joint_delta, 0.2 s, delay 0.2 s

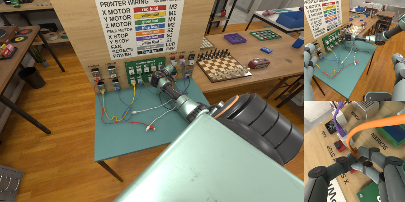R joints 15 28 74 -48 -67 -67, 547 -663 198, 28 -93 -23, 41 33 -85, 0, tips 0 -5 143, 12 13 147, -12 1 141. L joints -15 146 117 45 66 147, 428 129 554, 0 -96 -29, -100 0 0, 126, tips 0 75 145, 12 -74 147, -12 -74 147. Torso joints 791. Base. Camera 106 -50 746, 45 -43 -78, -68 -73 0

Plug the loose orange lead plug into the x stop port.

R530497456490524506500t500521487i500471485m500496498 L493509495508505495500
